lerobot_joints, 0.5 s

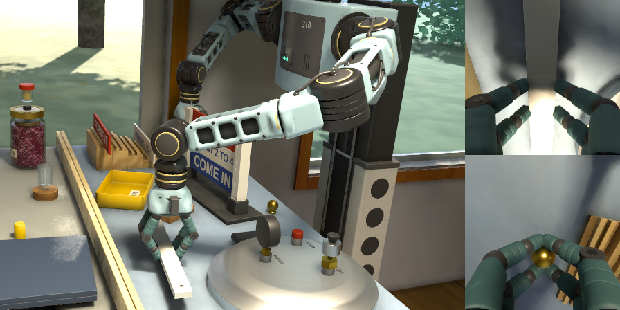R joints 64 97 -104 133 62 -60 30, 268 -358 53, 1 -1 -100, 97 23 0, 0, tips 19 -4 129, 19 6 129, -19 6 130, -19 -4 129. L joints 70 46 -92 79 -101 71 -151, 517 272 43, 0 0 -100, -99 10 0, 24, tips 18 19 130, 19 -21 131, -19 -21 131, -19 19 130. Torso joints 734. Base. Camera 826 1220 556, -39 -87 -30, -92 39 8
{"right_j1.pos": 64.1, "right_j2.pos": 97.3, "right_j3.pos": -104.2, "right_j4.pos": 133.0, "right_j5.pos": 61.9, "right_j6.pos": -59.6, "right_j7.pos": 30.1, "right_grip.pos": 0, "right_thumb_x.pos": 19.0, "right_thumb_y.pos": -4.0, "right_thumb_z.pos": 129.0, "right_index_x.pos": 18.6, "right_index_y.pos": 5.7, "right_index_z.pos": 129.5, "right_middle_x.pos": -18.6, "right_middle_y.pos": 6.0, "right_middle_z.pos": 129.7, "right_ring_x.pos": -18.6, "right_ring_y.pos": -3.7, "right_ring_z.pos": 129.3, "left_j1.pos": 69.7, "left_j2.pos": 46.4, "left_j3.pos": -92.2, "left_j4.pos": 79.4, "left_j5.pos": -101.1, "left_j6.pos": 70.8, "left_j7.pos": -150.7, "left_grip.pos": 21, "left_thumb_x.pos": 18.2, "left_thumb_y.pos": 19.0, "left_thumb_z.pos": 129.9, "left_index_x.pos": 18.6, "left_index_y.pos": -21.1, "left_index_z.pos": 130.8, "left_middle_x.pos": -18.6, "left_middle_y.pos": -20.9, "left_middle_z.pos": 130.8, "left_ring_x.pos": -18.6, "left_ring_y.pos": 19.3, "left_ring_z.pos": 130.2, "t1.pos": 733.6, "forward.pos": 0.0, "left.pos": 0.0, "turn_left.pos": 0.0}

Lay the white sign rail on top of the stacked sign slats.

{"right_j1.pos": 64.9, "right_j2.pos": 99.0, "right_j3.pos": -102.8, "right_j4.pos": 134.6, "right_j5.pos": 63.6, "right_j6.pos": -61.2, "right_j7.pos": 29.0, "right_grip.pos": 0, "right_thumb_x.pos": 18.9, "right_thumb_y.pos": 20.8, "right_thumb_z.pos": 111.0, "right_index_x.pos": 18.6, "right_index_y.pos": -31.3, "right_index_z.pos": 98.5, "right_middle_x.pos": -18.6, "right_middle_y.pos": -30.9, "right_middle_z.pos": 98.7, "right_ring_x.pos": -18.6, "right_ring_y.pos": 31.2, "right_ring_z.pos": 98.4, "left_j1.pos": 70.9, "left_j2.pos": 47.4, "left_j3.pos": -91.7, "left_j4.pos": 81.2, "left_j5.pos": -100.6, "left_j6.pos": 72.4, "left_j7.pos": -150.3, "left_grip.pos": 8, "left_thumb_x.pos": 18.2, "left_thumb_y.pos": -9.1, "left_thumb_z.pos": 116.0, "left_index_x.pos": 18.6, "left_index_y.pos": 22.0, "left_index_z.pos": 102.3, "left_middle_x.pos": -18.6, "left_middle_y.pos": 23.1, "left_middle_z.pos": 102.3, "left_ring_x.pos": -18.6, "left_ring_y.pos": -21.7, "left_ring_z.pos": 104.2, "t1.pos": 733.8, "forward.pos": 0.0, "left.pos": 0.0, "turn_left.pos": 0.0}
